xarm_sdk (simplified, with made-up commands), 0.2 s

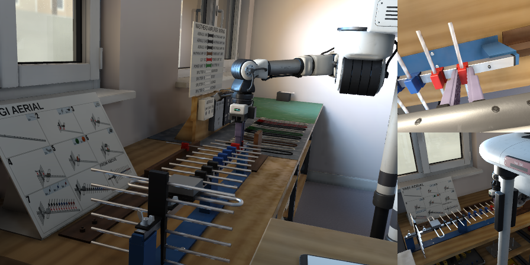R 560 -129 129, -1 0 -100, 1 -100 0, 13. Base. Camera 282 1065 410, 32 -92 -21, -94 -34 6
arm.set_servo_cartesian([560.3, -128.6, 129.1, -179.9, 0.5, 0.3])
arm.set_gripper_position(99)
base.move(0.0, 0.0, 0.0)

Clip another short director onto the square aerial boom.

arm.set_servo_cartesian([560.2, -128.6, 126.0, -179.9, 0.5, 0.3])
arm.set_gripper_position(199)
